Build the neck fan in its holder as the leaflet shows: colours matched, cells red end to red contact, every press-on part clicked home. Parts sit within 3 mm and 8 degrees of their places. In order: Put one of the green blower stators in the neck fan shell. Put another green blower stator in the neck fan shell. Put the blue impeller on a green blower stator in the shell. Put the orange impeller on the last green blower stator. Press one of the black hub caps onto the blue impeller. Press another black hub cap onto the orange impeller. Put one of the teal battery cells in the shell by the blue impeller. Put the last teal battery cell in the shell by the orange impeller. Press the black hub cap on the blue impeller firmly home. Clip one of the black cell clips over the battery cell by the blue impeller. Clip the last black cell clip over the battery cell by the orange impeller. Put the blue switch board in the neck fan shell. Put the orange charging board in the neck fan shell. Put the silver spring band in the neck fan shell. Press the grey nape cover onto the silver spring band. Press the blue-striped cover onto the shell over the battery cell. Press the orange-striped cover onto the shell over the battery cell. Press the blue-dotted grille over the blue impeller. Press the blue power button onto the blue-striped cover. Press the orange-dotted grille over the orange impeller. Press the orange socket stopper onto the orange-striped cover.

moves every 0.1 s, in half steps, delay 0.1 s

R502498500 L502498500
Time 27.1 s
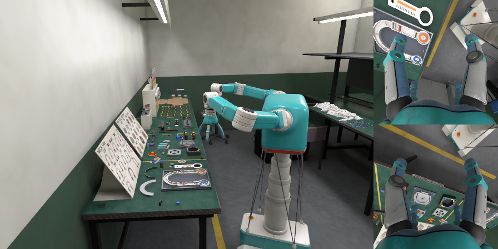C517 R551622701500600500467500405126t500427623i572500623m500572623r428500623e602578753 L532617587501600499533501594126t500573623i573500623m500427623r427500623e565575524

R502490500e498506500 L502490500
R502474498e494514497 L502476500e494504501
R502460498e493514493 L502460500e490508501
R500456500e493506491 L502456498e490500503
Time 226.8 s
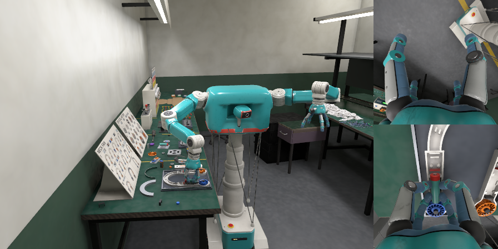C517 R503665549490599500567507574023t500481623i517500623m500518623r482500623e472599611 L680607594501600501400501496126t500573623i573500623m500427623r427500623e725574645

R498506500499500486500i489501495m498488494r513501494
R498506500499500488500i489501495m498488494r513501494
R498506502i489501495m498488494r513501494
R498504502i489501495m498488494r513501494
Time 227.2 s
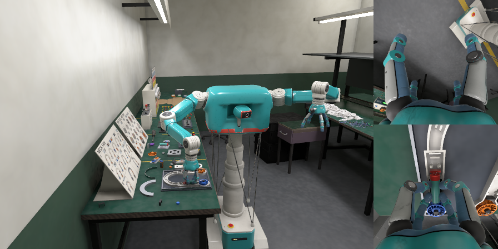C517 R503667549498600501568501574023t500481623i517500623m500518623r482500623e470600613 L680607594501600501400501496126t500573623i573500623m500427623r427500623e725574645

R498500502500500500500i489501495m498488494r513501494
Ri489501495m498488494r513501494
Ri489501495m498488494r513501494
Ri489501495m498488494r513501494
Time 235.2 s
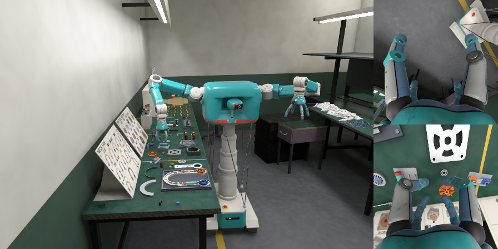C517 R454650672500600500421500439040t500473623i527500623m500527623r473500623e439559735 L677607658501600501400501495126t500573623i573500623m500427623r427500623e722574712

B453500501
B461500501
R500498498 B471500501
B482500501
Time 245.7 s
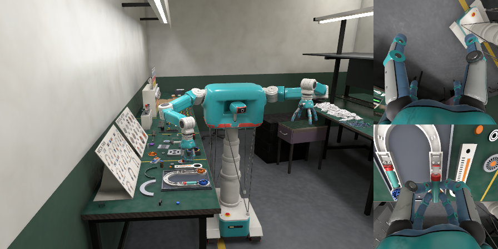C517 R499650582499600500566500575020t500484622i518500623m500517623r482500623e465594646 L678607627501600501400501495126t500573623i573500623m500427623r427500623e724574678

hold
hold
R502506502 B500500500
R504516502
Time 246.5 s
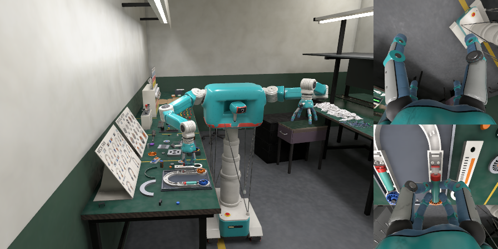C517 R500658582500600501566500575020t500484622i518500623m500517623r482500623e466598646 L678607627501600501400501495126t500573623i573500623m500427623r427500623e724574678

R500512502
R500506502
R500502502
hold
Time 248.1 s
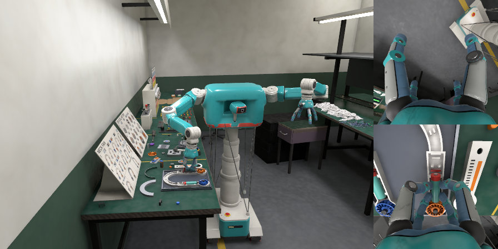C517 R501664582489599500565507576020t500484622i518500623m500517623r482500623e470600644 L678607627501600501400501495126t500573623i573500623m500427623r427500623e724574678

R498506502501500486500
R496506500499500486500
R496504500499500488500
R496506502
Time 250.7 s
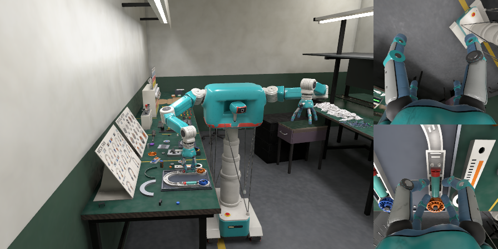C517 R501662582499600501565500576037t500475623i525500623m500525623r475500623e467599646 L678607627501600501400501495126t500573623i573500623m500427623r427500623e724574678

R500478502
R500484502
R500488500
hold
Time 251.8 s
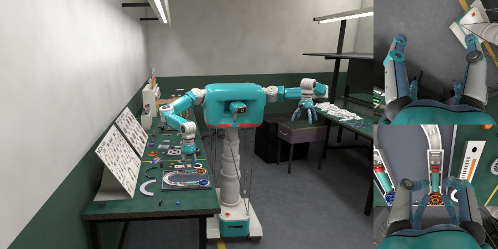C517 R501658582499600501566500576040t500473624i527500624m500527624r473500624e467598646 L678607627501600501400501495126t500573623i573500623m500427623r427500623e724574678

Rt500464502i559500492m500538502r449500496
Rt500462497i553500486m500539497r446500488
Ri533500486m500527495
Ri515500491
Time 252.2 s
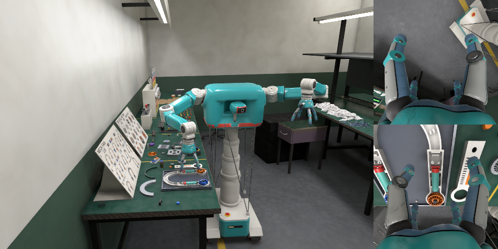C517 R501658582499600501566500576126t500430624i587500615m500569624r415500617e467598646 L678607627501600501400501495126t500573623i573500623m500427623r427500623e724574678

Ri508500494r489500492
Ri506500496r491500493
R500492502t500505500i506500496m500496500
R502474502t500512500m500488500
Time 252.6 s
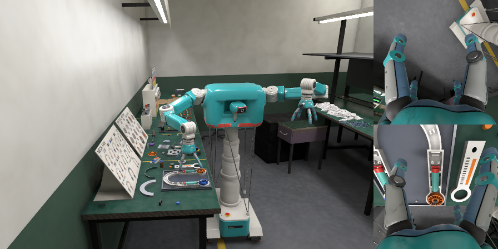C517 R501657582499600501566500576126t500429624i595500610m500571623r406500610e467597646 L678607627501600501400501495126t500573623i573500623m500427623r427500623e724574678

R506458503500496502500r498500498
R520462502501476508500t500509499m500490499
R534476499505456515500t500506499m500490499
R544490500506446521500t500505500m500489500
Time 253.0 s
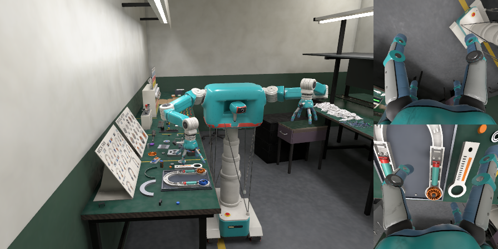C517 R506651582491600502547502588099t500443623i595500609m500555623r404500608e469594643 L678607627501600501400501495126t500573623i573500623m500427623r427500623e724574678

R548494501506442521500t500505500m500488500
R548496501506442521500t500506500m500487498
R546498500506444521500t500508500m500488496
R538498502506454517500t500508500m500488492
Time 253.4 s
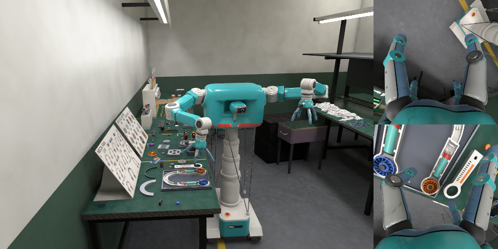C517 R514650582477597500511503599079t500449623i595500609m500542621r404500608e479593637 L678607627501600501400501495126t500573623i573500623m500427623r427500623e724574678

R526498502505466513500t500508500m500487490
R514498501501480506500t500507498m500488492
R508498503500492502500t500508495m500489496
R502496502500498500500t500510491m500490498
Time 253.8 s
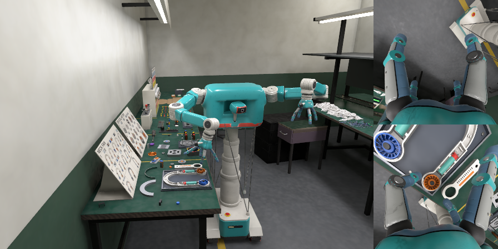C517 R518650582472596498494501600055t500459621i595500609m500527612r404500608e482592635 L678607627501600501400501495126t500573623i573500623m500427623r427500623e724574678

Rt500512490m500494499
R500498502500500500500t500511493m500494500
Rt500508496m500496500
Rt500506499
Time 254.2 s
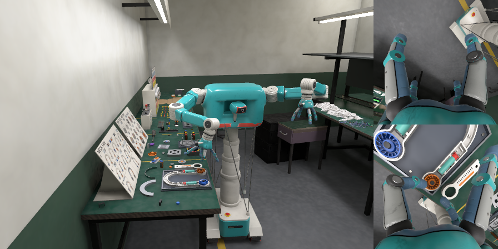C517 R518650582472596498494500600033t500473612i595500609m500520611r404500608e483592635 L678607627501600501400501495126t500573623i573500623m500427623r427500623e724574678

Rt500505500 B507500500
Rt500505500 B521500500
R501500494t500503499m500498499 B535500500
Rt500505497i499500501m500492496r502500502 B546500500
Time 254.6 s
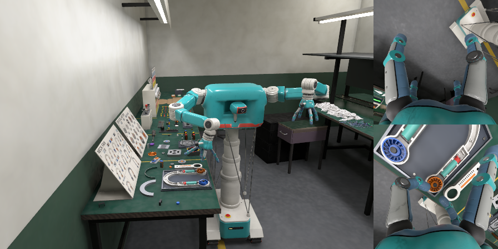C517 R519650571472596498494501600025t500479611i595500609m500518611r404500608e483592627 L679607616501600501400501495126t500573623i573500623m500427623r427500623e724574670

Rt500501500i501500499m500499500r500500501 B550500500
Rt500504498i499500500m500495497r502500502 B548500500
Rt500501502i501500499m500504502r499500500 B540500500
Rt500501501i502500498 B526500500
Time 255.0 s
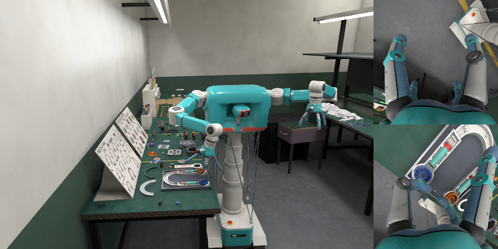C517 R520651553472596498494500600018t500482610i593500611m500514609r406500610e484592607 L680607598501600501400501495126t500573623i573500623m500427623r427500623e725574650

hold
hold
Ri503500497
hold
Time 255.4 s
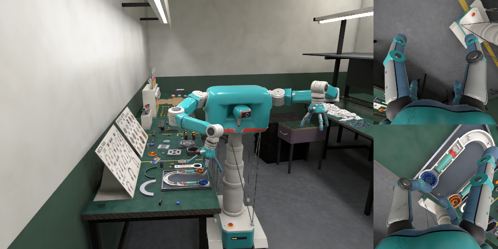C517 R520650551472596498494501600022t500482611i594500611m500518611r404500608e484592605 L680607597501600501400501495126t500573623i573500623m500427623r427500623e725574647

R500500498i503500497
Ri502500498
hold
hold
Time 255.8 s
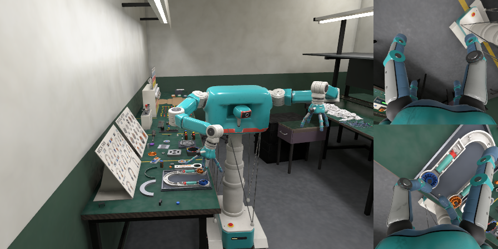C517 R520650551472596498494500600023t500482611i593500611m500518611r404500608e484592605 L680607596501600501400501495126t500573623i573500623m500427623r427500623e725574647

Ri502500498
hold
R500502502
R500518498i502500498
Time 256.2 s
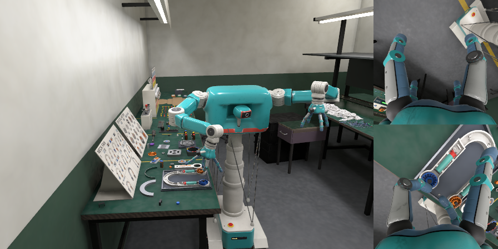C517 R520651551472596498494500600023t500482611i593500612m500518611r404500608e484592605 L680607596501600501400501495126t500573623i573500623m500427623r427500623e725574647

R501534494
R500538496
R500534498i502500498
R500522500
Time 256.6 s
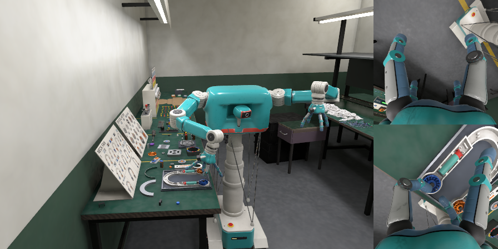C517 R520659550472596498494500600023t500482611i592500613m500518611r404500608e486596605 L680607596501600501400501495126t500573623i573500623m500427623r427500623e725574647

R500512502i502500498
R500506502
hold
hold
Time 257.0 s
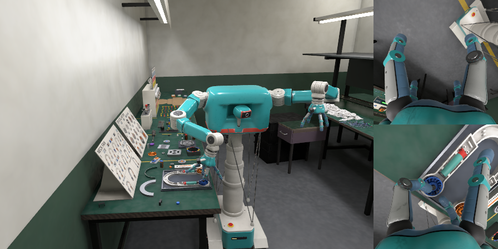C517 R520661550472596498494500600023t500482611i590500614m500518611r404500608e486597605 L680607596501600501400501495126t500573623i573500623m500427623r427500623e725574647

Ri504500497
hold
hold
R500496502500498500500i503500497
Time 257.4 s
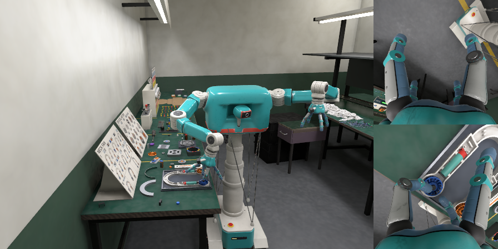C517 R520661550472596498494500600023t500482611i593500611m500518611r404500608e486597605 L680607596501600501400501495126t500573623i573500623m500427623r427500623e725574647

R500494502i503500497
Ri503500497
R500498502
hold
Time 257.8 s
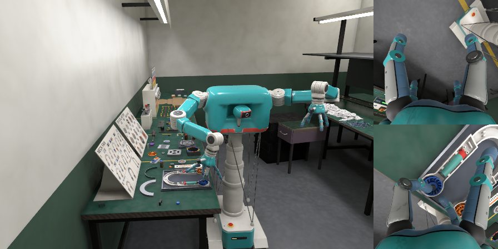C517 R520661550472596498493500600023t500482611i593500611m500518611r404500608e486597605 L680607596501600501400501495126t500573623i573500623m500427623r427500623e725574647

hold
hold
hold
hold
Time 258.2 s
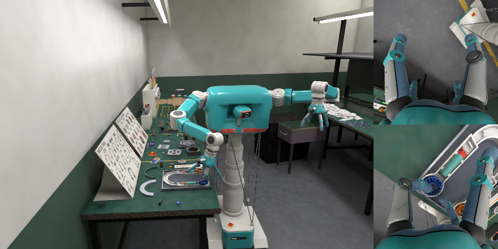C517 R520661550472596498493500600023t500482611i593500611m500518611r404500608e486597605 L680607596501600501400501495126t500573623i573500623m500427623r427500623e725574647

R500504502
R500512502
R500520502502500500500
R500524500
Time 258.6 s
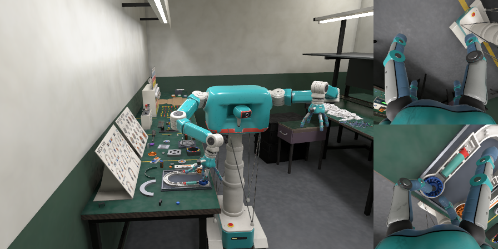C517 R520664550472596498493500600023t500482611i593500611m500518611r404500608e487599605 L680607596501600501400501495126t500573623i573500623m500427623r427500623e725574647

R500522500
R500518502
R500512502
R500508502
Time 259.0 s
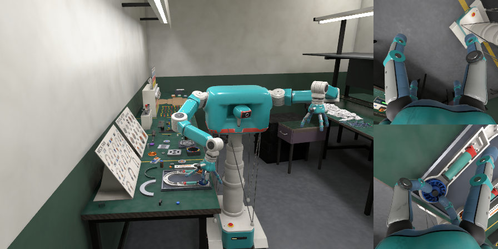C517 R520668550471596499493499600023t500482611i593500611m500518611r404500608e488601605 L680607596501600501400501495126t500573623i573500623m500427623r427500623e725574647

hold
hold
R500498502t500501501i503500497m500499501
Rt500504501m500496501
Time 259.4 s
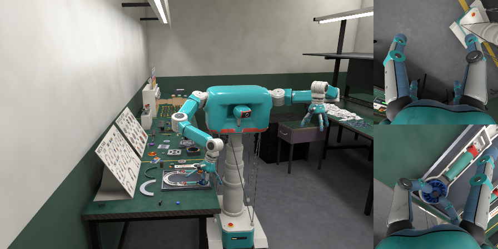C517 R520668550472596498493499600021t500483611i593500611m500517611r404500608e488601605 L680607596501600501400501495126t500573623i573500623m500427623r427500623e725574647

R500496502
Rt500504500m500495500
Rt500504500m500495500
Rt500505500m500495500
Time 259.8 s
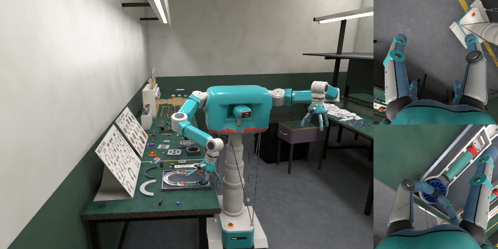C517 R520668550472596499493499600012t500487611i593500611m500513611r404500608e488601605 L680607596501600501400501495126t500573623i573500623m500427623r427500623e725574647

Rt500502500m500495500
Rt500504497i503500497m500493495r501500501
Rt500512489i501500499m500481482r504500503
Rt500519481i498500501m500473469r505500504
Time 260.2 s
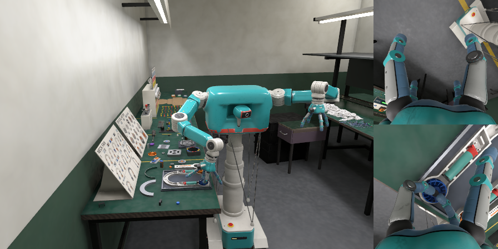C517 R520668550472596499493499600007t500489611i592500612m500510611r405500609e488601605 L680607596501600501400501495126t500573623i573500623m500427623r427500623e725574647

Rt500520480i496500503m500473468r505500504
Rt500521480i496500503m500471467r505500504
Ri497500502r505500504
Rm500471466r506500504
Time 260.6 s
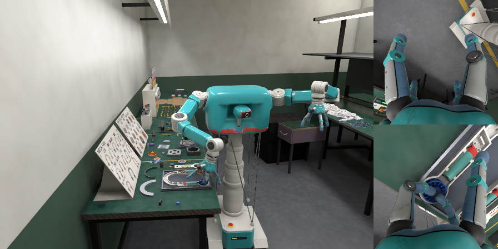C517 R520668550472596499493499600007t500490611i584500618m500511611r412500615e488601605 L680607596501600501400501495126t500573623i573500623m500427623r427500623e725574647

Rr506500504
Rr495500496
hold
hold
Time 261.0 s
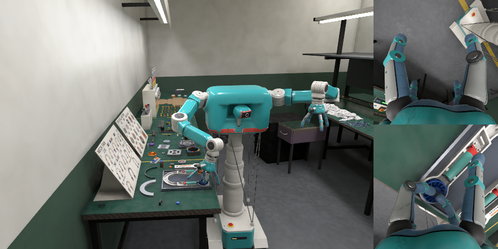C517 R520668550472596499493499600007t500490611i583500619m500511611r411500614e488601605 L680607596501600501400501495126t500573623i573500623m500427623r427500623e725574647

hold
hold
hold
hold
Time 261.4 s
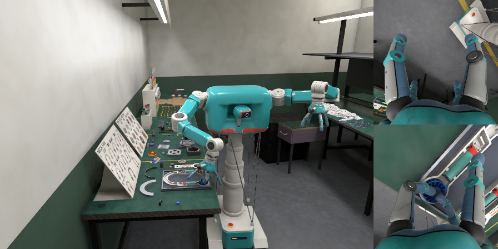C517 R520668550472596499493499600007t500490611i583500619m500511611r408500611e488601605 L680607596501600501400501495126t500573623i573500623m500427623r427500623e725574647

hold
hold
hold
Ri498500501
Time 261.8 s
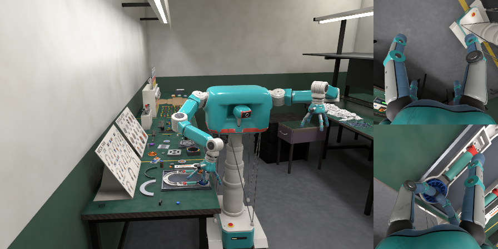C517 R520668550472596499493499600007t500490611i583500619m500511611r408500611e488601605 L680607596501600501400501495126t500573623i573500623m500427623r427500623e725574647

Ri503500498
hold
Ri505500497
Ri503500498
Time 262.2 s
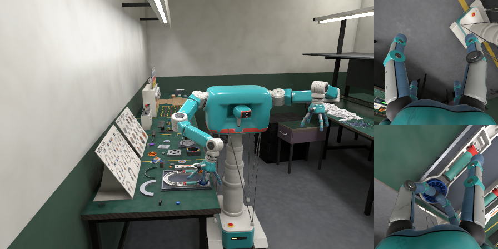C517 R520668550472596499493499600007t500490611i583500619m500511611r408500611e488601605 L680607596501600501400501495126t500573623i573500623m500427623r427500623e725574647

hold
Ri499500500
hold
hold
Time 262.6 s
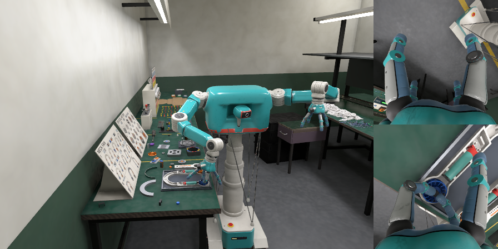C517 R520668550472596499493499600007t500490611i583500619m500511611r408500611e488601605 L680607596501600501400501495126t500573623i573500623m500427623r427500623e725574647

Ri490500505
Ri493500503
Ri493500502
Ri496500501
